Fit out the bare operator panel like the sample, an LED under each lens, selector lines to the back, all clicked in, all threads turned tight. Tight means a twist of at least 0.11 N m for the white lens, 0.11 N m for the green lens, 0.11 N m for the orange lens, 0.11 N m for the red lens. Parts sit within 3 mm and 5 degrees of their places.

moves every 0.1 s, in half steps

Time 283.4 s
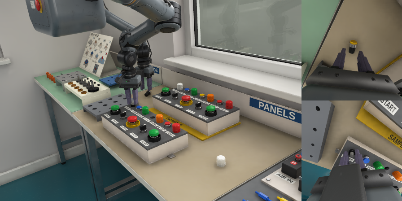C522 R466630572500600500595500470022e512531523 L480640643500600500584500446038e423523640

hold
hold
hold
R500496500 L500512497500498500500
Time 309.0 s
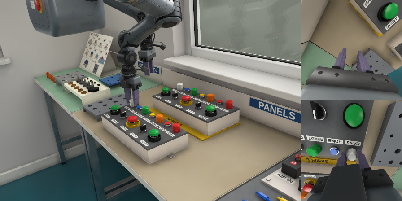C522 R466630572500600500417500556036e512527525 L487614629500600500454500411034e427504644

R500500500500390500500e500500500
R500500500500390500500e500498500
R500500500500392500500e500500500
R500500500500392500500e501502499
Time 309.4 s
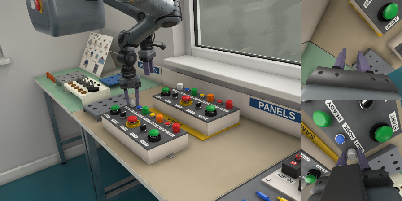C522 R466630572500600500401500486036e512527525 L487614629500600500454500411034e427504644

R500500500500390500500e500500500
R500500500500390500500e500498500
R500500500500392500487e499504499
R500500500500404500500e501500499
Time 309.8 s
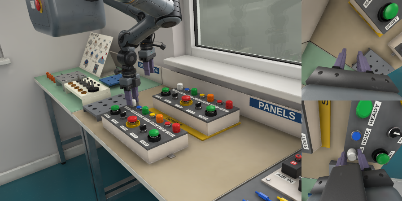C522 R466630571500600500452500412036e512527525 L487614629500600500454500411034e427504644

R500500500500424500500e500504497
R500500500500456500500
R500500500500494500500
R500500500500544500500
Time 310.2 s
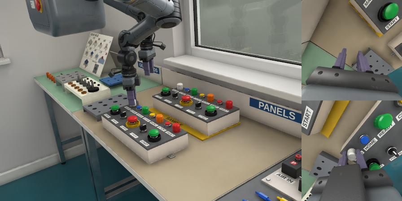C522 R466630572500600500484500401028e512527525 L487614629500600500454500411034e427504644

R500500500500588500500
R500500500500606500500
R500500500500610500500e500528483
R500500500500610500500
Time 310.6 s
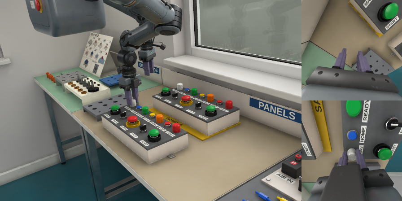C522 R466630571500600500429500430028e512534521 L487614629500600500454500411034e427504644

R500500500500610500500
R500500500500608500500
R500500500500608500500
R500500500500610500500e499508493
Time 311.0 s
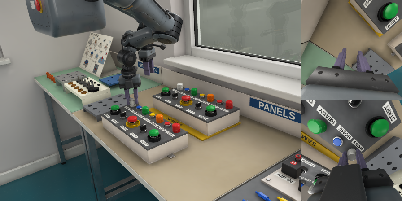C522 R466630571500600500401500515028e510541517 L487614629500600500454500411034e427504644

R500500500500610500500e503492503
R500500500500610500500e501498499
R500500500500610500500e501500499
R500500500500610500500e500502497
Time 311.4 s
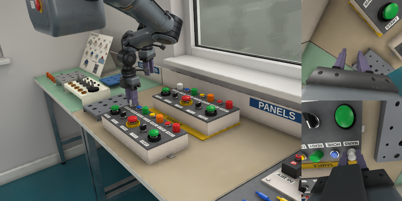C522 R466630571500600500445500584028e510540518 L487614629500600500454500411034e427504644

R501500499500610500500e502502496
R501500499501610501500e503498500
R501500499501610501500e503502497
R501500499500610500500e500502497
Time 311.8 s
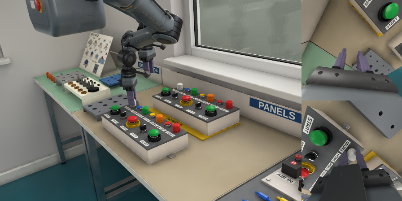C522 R466630572500600500525500597028e510540517 L487614629500600500454500411034e427504644

R501500499500610500500e501498501
R501500499500610500500e501500499
R501500499500610500500e500502500
R501500499500610500500e501498501
